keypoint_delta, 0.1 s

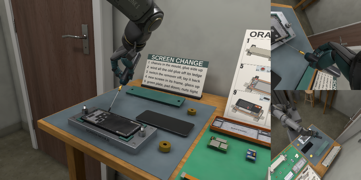R -28 168 590, 22 92 32, -83 0 56, 21, tips 12 22 104, 20 55 105, 5 55 106. Base. Camera 286, 1 34 94, 100 -2 0

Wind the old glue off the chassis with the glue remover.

R498500502488499508512499492t502516495i498493498m499492497 B500500500
